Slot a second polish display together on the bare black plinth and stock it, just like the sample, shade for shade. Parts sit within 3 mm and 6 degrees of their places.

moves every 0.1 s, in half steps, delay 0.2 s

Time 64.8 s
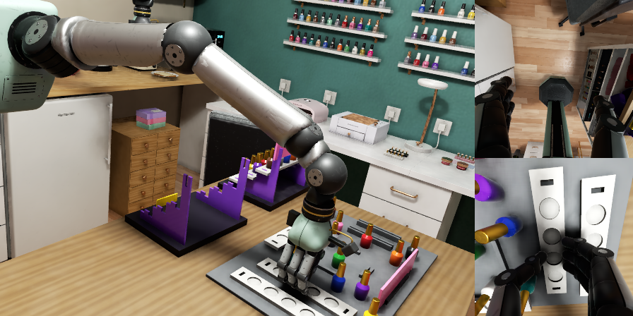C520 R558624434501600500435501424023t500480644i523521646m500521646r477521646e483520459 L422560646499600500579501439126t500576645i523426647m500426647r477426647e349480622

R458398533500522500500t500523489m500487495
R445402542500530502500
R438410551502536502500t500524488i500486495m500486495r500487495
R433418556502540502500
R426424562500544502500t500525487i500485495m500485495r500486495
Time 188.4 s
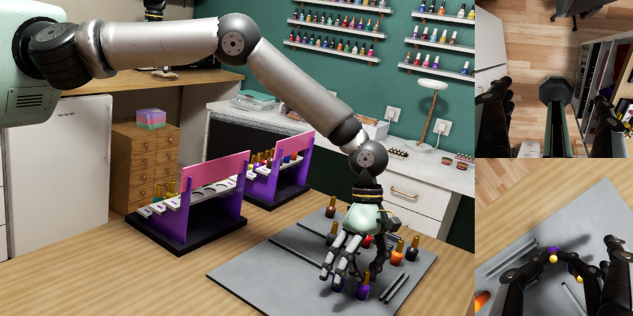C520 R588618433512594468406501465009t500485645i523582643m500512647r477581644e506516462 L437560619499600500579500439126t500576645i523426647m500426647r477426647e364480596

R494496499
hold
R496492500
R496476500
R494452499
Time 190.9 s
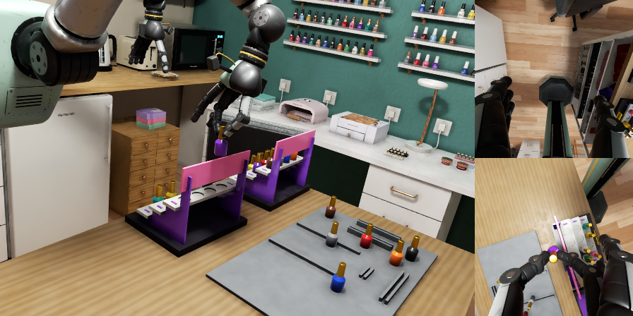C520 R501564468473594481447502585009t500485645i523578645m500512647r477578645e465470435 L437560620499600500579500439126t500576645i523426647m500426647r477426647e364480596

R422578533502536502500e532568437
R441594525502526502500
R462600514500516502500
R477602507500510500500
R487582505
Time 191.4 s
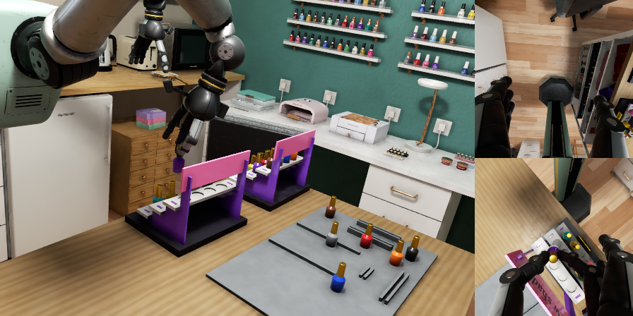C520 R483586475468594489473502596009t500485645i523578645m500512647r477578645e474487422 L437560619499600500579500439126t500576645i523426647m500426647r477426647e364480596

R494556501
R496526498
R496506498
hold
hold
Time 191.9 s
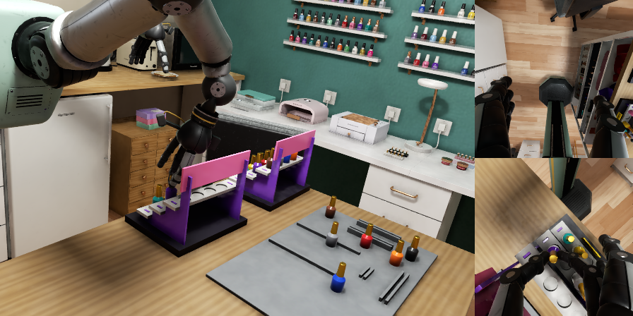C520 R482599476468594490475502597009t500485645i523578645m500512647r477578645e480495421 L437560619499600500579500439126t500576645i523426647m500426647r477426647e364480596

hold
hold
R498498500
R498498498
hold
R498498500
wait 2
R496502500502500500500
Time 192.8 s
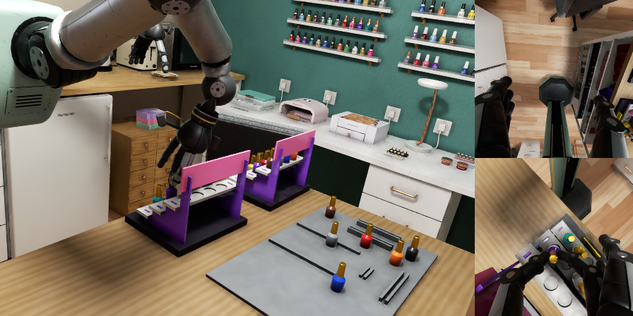C520 R483599476468594490475502597009t500485645i523578645m500512647r477578645e481495422 L437560619499600500579500439126t500576645i523426647m500426647r477426647e364480596

R496506500504502500500
R496508500504502500500
R498508500
R498508500502500500500
R496506500
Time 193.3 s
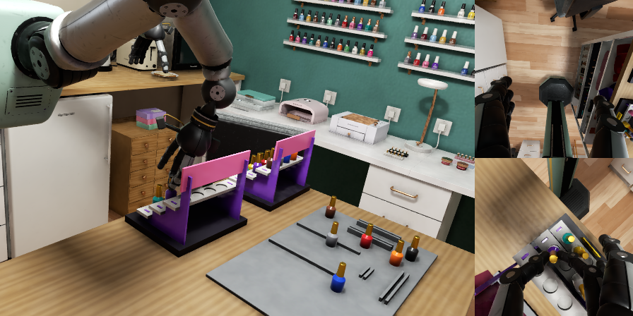C520 R482601476467594492476499597009t500485645i523578645m500512647r477578645e481496420 L437560619499600500579500439126t500576645i523426647m500426647r477426647e364480596

R496504498
R496502498
hold
hold
Rt500509497m500485494
Rt500503499m500496498
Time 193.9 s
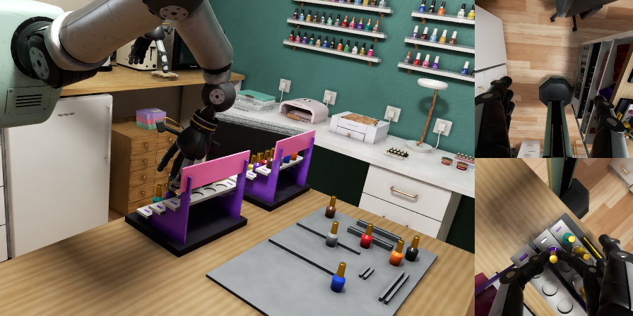C520 R482603476467594493476499597010t500485645i523578645m500513647r477578645e481497420 L437560619499600500579500439126t500576645i523426647m500426647r477426647e364480596

Rt500499500m500501500
hold
Rt500499500
Rt500499500m500500499
Rt500496500i500502499m500503500r500502499
Rt500493500i500510495m500507500r500510495
Ri500516491m500506500r500516491
R498498500t500497500i500516490m500503500r500514492
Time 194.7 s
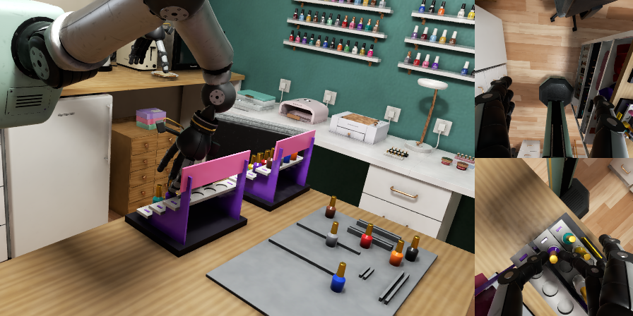C520 R482603476467594493476499597018t500481645i523580644m500517647r477581643e481497420 L437560619499600500579500439126t500576645i523426647m500426647r477426647e364480596

R498494500t500500499i500514490r500512492
R498474500t500501500i500510493r500509493
R498450500i500507495r500507494
R500422500500498500500r500505496
R510402497500490500500i500501499
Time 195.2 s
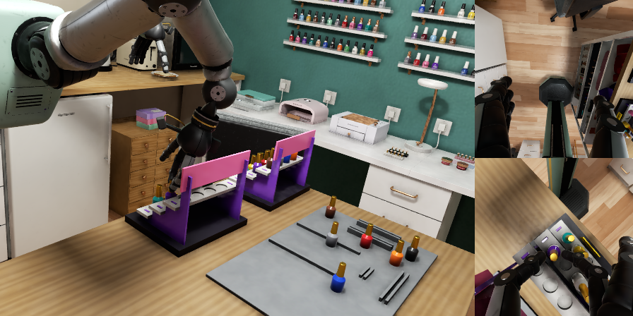C520 R483598476467594493476499597024t500479645i523601630m500520647r477599631e478494420 L437560619499600500579500439126t500576645i523426647m500426647r477426647e364480596

R539406491500472500500e473434539
R570422486500454500500e490428571
R588444484500444500500i500502498e503436591
R599462484500436500500
R599478480498434500500
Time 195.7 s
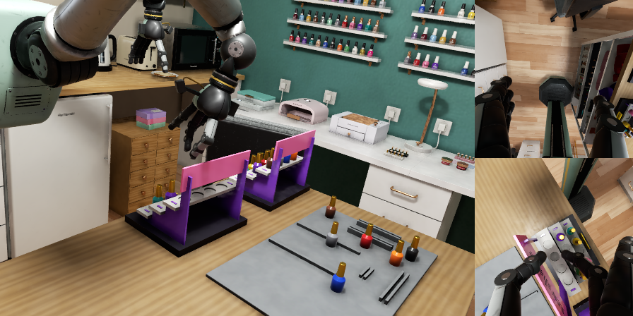C520 R497576473471594484447498585024t500479645i523600631m500520647r477602629e472477432 L437560619499600500579500439126t500576645i523426647m500426647r477426647e364480596

R597486477498434498500
R598492475500432496500e522496565
R595496477500434496500e527508545
R597502477500434498500e530514540
R599506478498432498500e533522526
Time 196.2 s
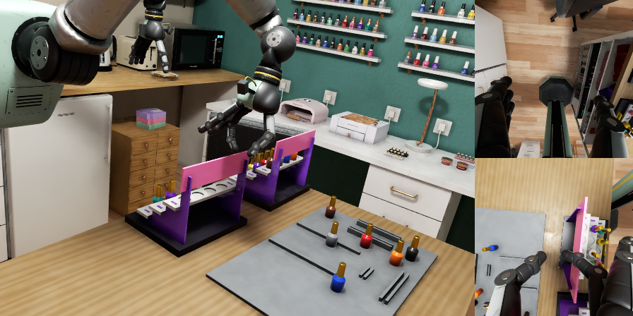C520 R525572468486594469407499538023t500479645i523601631m500520647r477602629e477472451 L437560620499600500579500439126t500576645i523426647m500426647r477426647e364480596

R597510477498434496500e531526512
R598512475500434496500e530530500
R600516476500432496500e533538490
R598520475500432496500e534540488
R598522475500434496500
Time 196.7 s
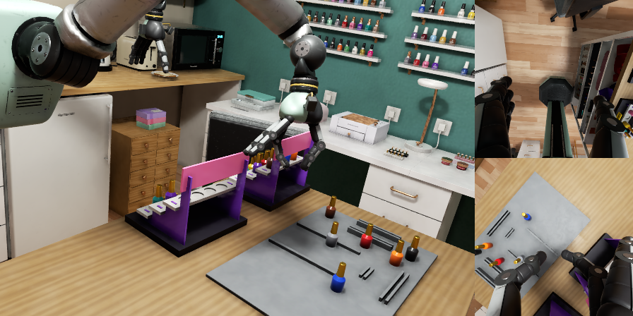C520 R553575463507594467403499476023t500479645i523601631m500520647r477602629e485480454 L437560620499600500579500439126t500576645i523426647m500426647r477426647e364480596

R598524475500434498500
R600528476500432498500
R600534476502432496500
R600538474502432496500
R596544473502436496500
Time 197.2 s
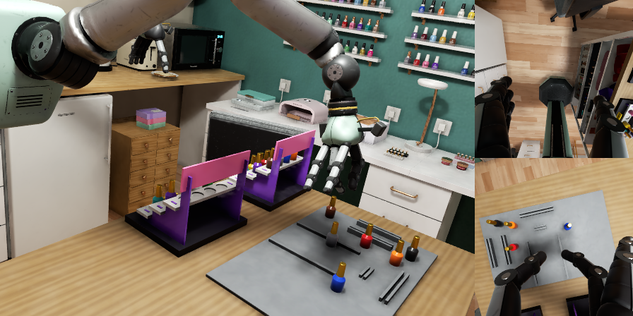C520 R582583457525594478436499423023t500479645i523601631m500520647r477602629e493489454 L437560620499600500579500439126t500576645i523426647m500426647r477426647e364480596

R589554476502440496500
R575558479500448496500
R548552486500466496500
R523542493502482496500
R505522495
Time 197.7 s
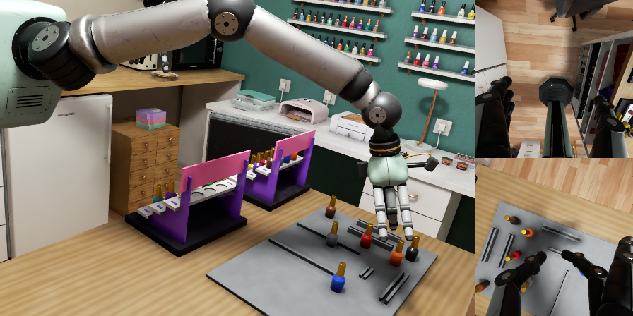C520 R604598452533594493481500402023t500479645i523601631m500520647r477602629e502508456 L437560619499600500579501439126t500576645i523426647m500426647r477426647e364480596

hold
hold
hold
hold
hold
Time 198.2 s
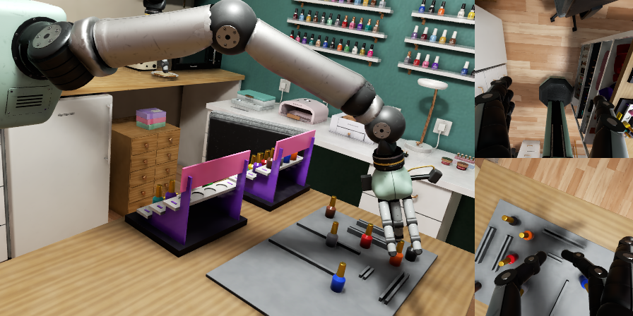C520 R606601452534594495484501401023t500479645i523601631m500520647r477602629e503511455 L437560619499600500579500439126t500576645i523426647m500426647r477426647e364480596

R496498502
hold
hold
hold
B504500500
B515500500
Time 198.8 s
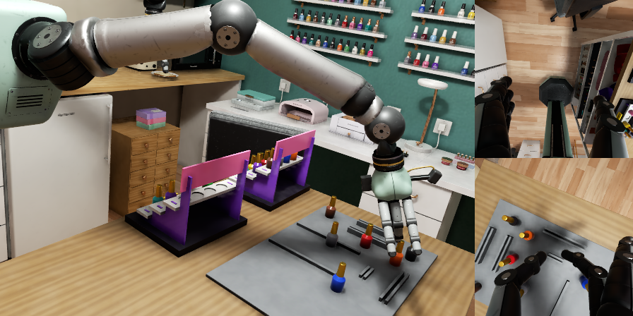C520 R606601452534594495484501401023t500479645i523601631m500520647r477602629e503511455 L437560619499600500579500439126t500576645i523426647m500426647r477426647e364480596

B528499500
R501500508 B536499500
B539499501
B535499501
B526499500
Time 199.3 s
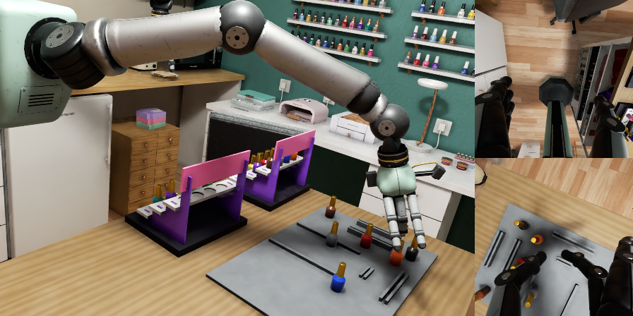C520 R613601462534594495484501401023t500479645i523601631m500520647r477602629e512511467 L445561629499600500579500439126t500576645i523426647m500426647r477426647e373480607

B511500499
hold
hold
hold
hold
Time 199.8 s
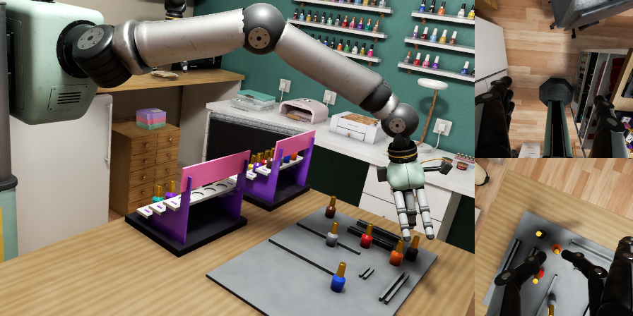C520 R619601468534594495484501401023t500479645i523601631m500520647r477602629e516510471 L450560636499600500579501439126t500576645i523426647m500426647r477426647e376479613

hold
hold
hold
hold
R494496497500500500500
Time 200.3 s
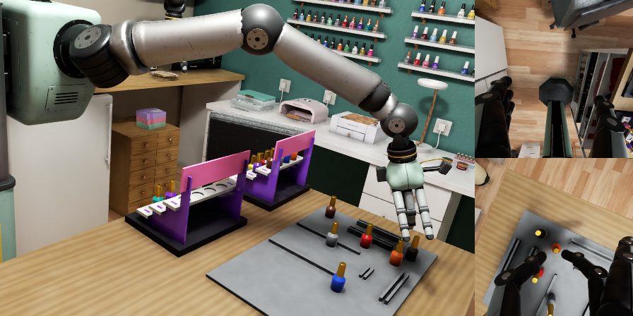C520 R619601469534594495484501401023t500479645i523601631m500520647r477602629e516510472 L451561637499600500579500439126t500576645i523426647m500426647r477426647e377480613

R496496500
R496488502
R494480499
R494504497
R493536495
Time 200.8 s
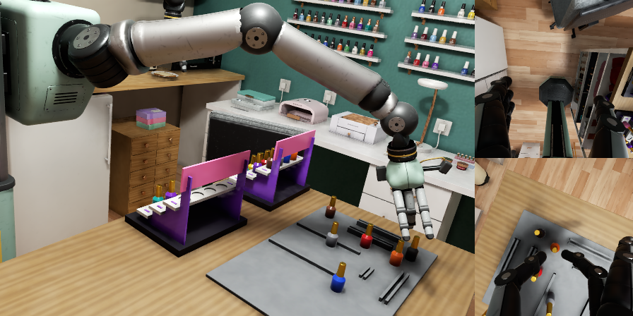C520 R619600469534594495484501401023t500479645i523601631m500520647r477602629e516509472 L451560636499600500579500439126t500576645i523426647m500426647r477426647e377480613

R495546495
R496534498
R496518500
hold
hold
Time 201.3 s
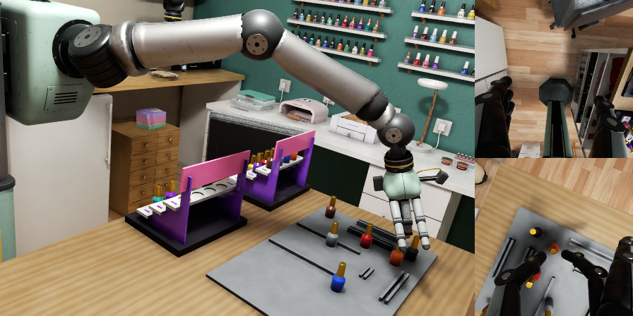C520 R618608468534594495484501401023t500479645i523601631m500520647r477602629e518514472 L451560636499600500579501439126t500576645i523426647m500426647r477426647e377480613

hold
hold
hold
R498506500
R498516502
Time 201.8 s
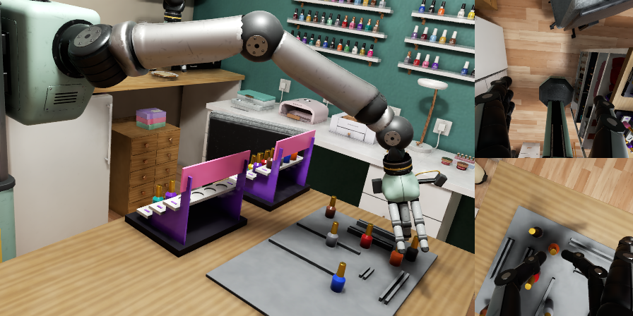C520 R618608468534594495484501401023t500479645i523601631m500520647r477602629e518514471 L450560636499600500579500439126t500576645i523426647m500426647r477426647e377480612

R496528500
R496534500
R496530500
R498522500
hold
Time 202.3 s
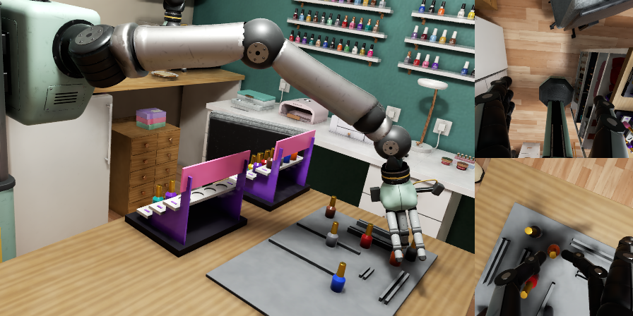C520 R618616468534594495484501401023t500479645i523601631m500520647r477602629e519519472 L451560636499600500579500439126t500576645i523426647m500426647r477426647e377480613

R496500500
hold
hold
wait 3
R494494499
hold
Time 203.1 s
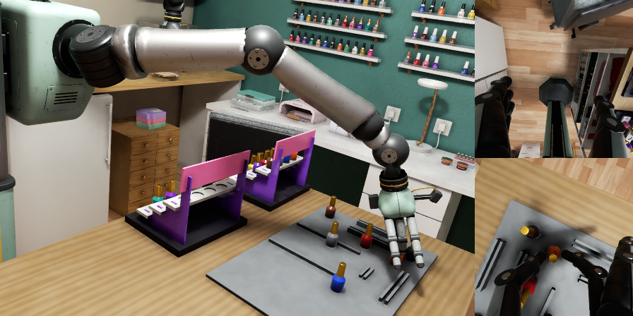C520 R619618468534594495484501401023t500479645i523601631m500520647r477602629e519521473 L451560636499600500579500439126t500576645i523426647m500426647r477426647e377480613

hold
hold
Rt500503500i500502498m500496500
Rt500505500m500494500
Rt500505500
Rt500505500m500494500
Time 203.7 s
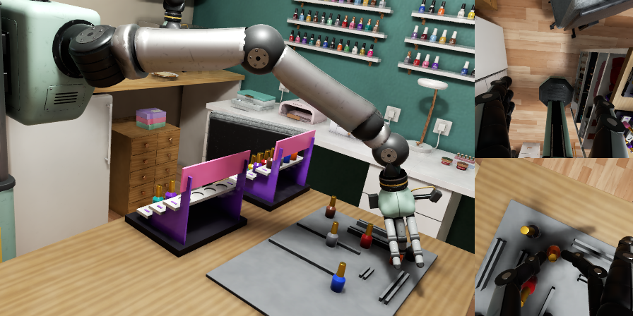C520 R619618468534594495484501401019t500481645i523600631m500517647r477602629e519520472 L451560636499600500579500439126t500576645i523426647m500426647r477426647e377480613

Rt500505500m500494500
Rt500501500m500497500
Rt500504498i500502498m500492496r500499501
Rt500509496i500499501m500485493r500495504
Rt500513494i500495504m500481490r500494505
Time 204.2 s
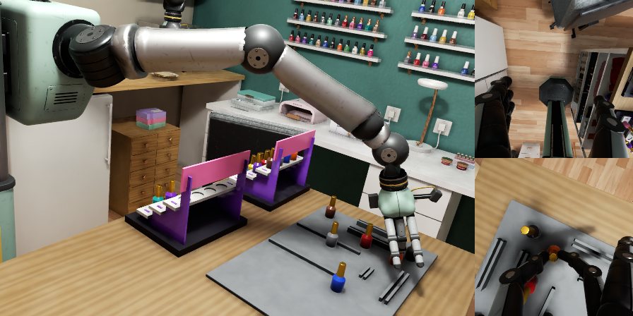C520 R619618468534594495484501401011t500484645i523600632m500513647r477602629e519520472 L450560636499600500579500439126t500576645i523426647m500426647r477426647e377480613

Ri500493505m500482491r500494505
Rt500513495i500493505r500494505
Ri500493505m500481491r500494505
Ri500493504r500493505
Ri500493504
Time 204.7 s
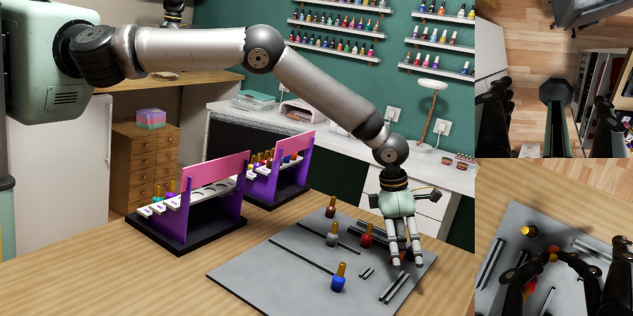C520 R619618468534594495484501401009t500485644i523591638m500512646r477594636e519520472 L451560636499600500579500439126t500576645i523426647m500426647r477426647e377480613

hold
R496484500i500494503r500497502
R496464500r500497502
R485438504500502500500
R467414510500506500500i500496502
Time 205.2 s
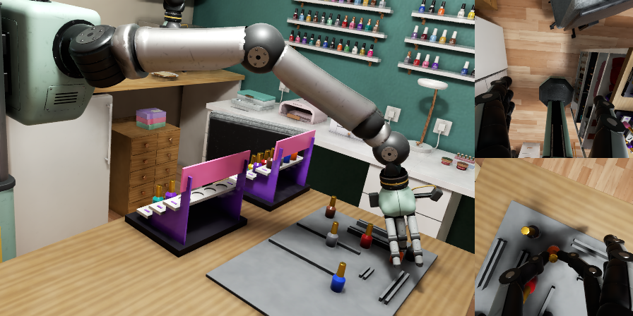C520 R619615468534594495484501401009t500485645i523582643m500511646r477587641e519518472 L451560636499600500579500439126t500576645i523426647m500426647r477426647e377480613

R446406516500512500500
R421414519500520500500
R407426521500522502500e451418472
R398432524500524502500
R394438526500526502500
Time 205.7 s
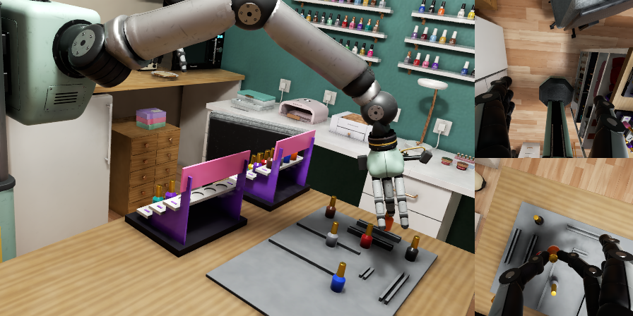C520 R603593472534594491471501404009t500485645i523578645m500511646r477586642e508494465 L450560636499600500579500439126t500576645i523426647m500426647r477426647e377480613

R392444525500528502500
R390448529500528502500e450452478
R388452529500528502500e461480457
R388454529500528502500e467492456
R386458529500528502500e474498463
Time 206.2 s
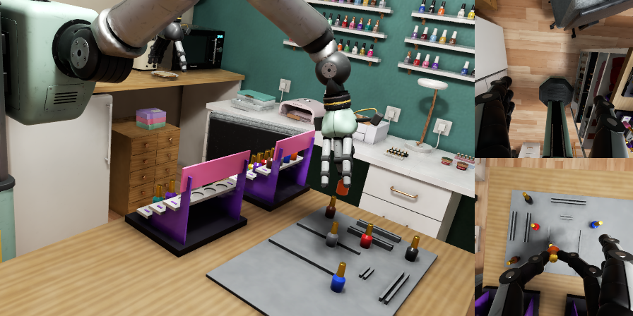C520 R574578479531594483448502415009t500485645i523578645m500511646r477586642e492480455 L450560636499600500579500439126t500576645i523426647m500426647r477426647e377480612

R386460529500528502500e474488479
R384462530500530502500e470478494
R382464530500530502500e467470508
R381470532500530504500e464464516
R379478532500530504500e468468518
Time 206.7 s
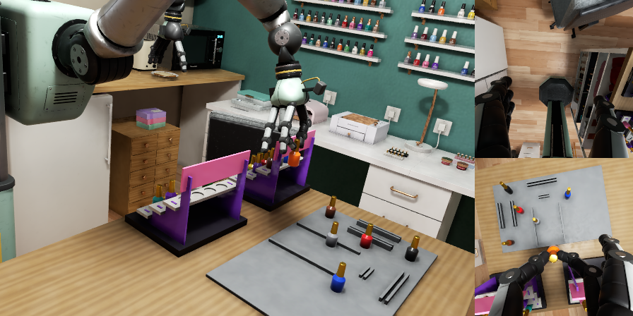C520 R543568486525594476427502431009t500485645i523578645m500511646r477586642e482475448 L451560636499600500579501439126t500576645i523426647m500426647r477426647e377480612

R380488530500530502500e476476515
R390510527500528502500
R409542521500524502500
R434574516500516504500
R469598508500508504500
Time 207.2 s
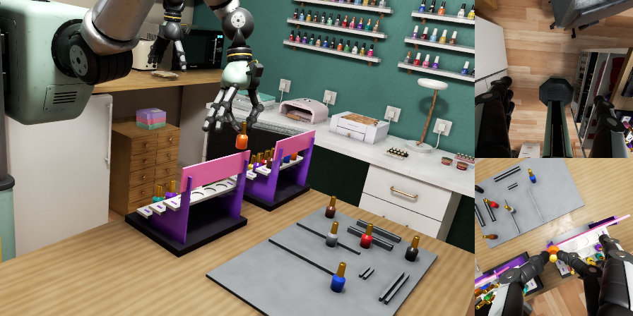C520 R514569493519594470412502452009t500485645i523578645m500511646r477586642e477470451 L450560636499600500579500439126t500576645i523426647m500426647r477426647e378480612

R490600503
R496576500
R494544497
R492516499502500498500
R494502499
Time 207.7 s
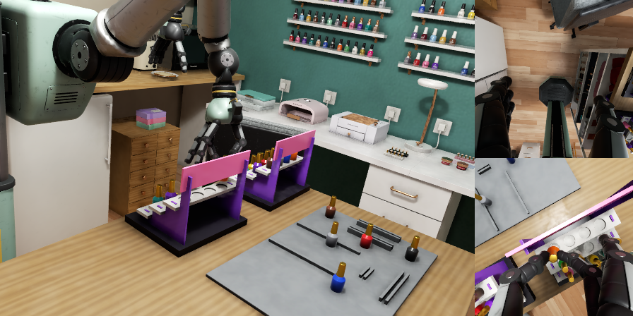C520 R510591494516594469411500455009t500485645i523578645m500511646r477586642e492478457 L451560636499600500579501439126t500576645i523426647m500426647r477426647e377480612

hold
hold
hold
hold
R498498500
